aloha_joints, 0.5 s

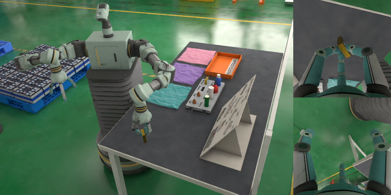R joints 98 44 -74 119 -124 134 119, 407 -196 166, 0 0 -100, 0 100 0, 142, tips 0 -82 147, 71 41 147, -71 41 147. L joints 89 36 -77 62 -141 124 -86, 619 316 82, 0 0 -100, 37 -93 0, 9, tips 0 18 146, 6 -7 144, -6 -7 144. Torso joints 252. Base. Camera 1561 570 990, -79 -19 -58, -17 98 -9
[1.545, 0.626, -1.342, 1.088, -2.453, 2.168, -1.498, 0.06, 0.000, 0.018, 0.146, 0.006, -0.007, 0.144, -0.006, -0.007, 0.144, 1.703, 0.772, -1.294, 2.084, -2.163, 2.330, 2.071, 1.00, 0.000, -0.082, 0.147, 0.071, 0.041, 0.147, -0.071, 0.041, 0.147, 0.252, 0.000, 0.000, 0.000]

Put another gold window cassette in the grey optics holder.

[1.609, 0.874, -1.353, 1.444, -2.401, 2.276, -1.540, 0.00, 0.000, 0.005, 0.141, -0.001, 0.001, 0.139, 0.001, 0.001, 0.139, 1.709, 0.771, -1.294, 2.080, -2.160, 2.334, 2.068, 1.00, 0.000, -0.082, 0.147, 0.071, 0.041, 0.147, -0.071, 0.041, 0.147, 0.249, 0.000, 0.000, 0.000]
